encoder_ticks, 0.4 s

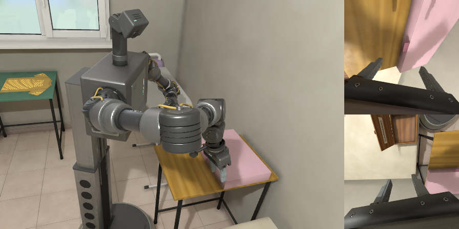R joints 116 36 -113 120 -70 0 137, 518 -240 370, 26 3 -97, -56 82 -13, 53. L joints 28 44 -78 138 19 -91 -5, 407 195 179, 60 -4 -80, 75 38 55, 99. Torso joints 884. Base. Camera 392 -958 1049, -9 84 -53, 98 16 9
3367,2462,768,3411,1248,2048,3604,53,2369,2550,1166,3613,2262,1016,1987,99,884,0,0,2048

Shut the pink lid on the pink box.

done
